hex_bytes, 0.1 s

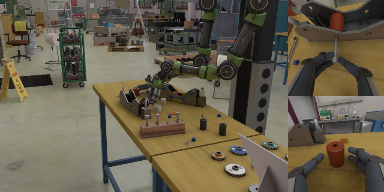R -44 569 1876, -85 24 -47, -48 0 88, 61, tips 0 -39 145, 12 38 147, -12 38 147. L 42 554 1620, -31 82 -48, -41 34 85, 9, tips 0 13 145, 12 -13 146, -12 -14 146. Base. Camera 595, 0 30 95, 100 0 0

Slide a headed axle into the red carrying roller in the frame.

8008008008008008008478008008008008008008008008008597FB82D800800800FFF800800800800800800800800800800800800
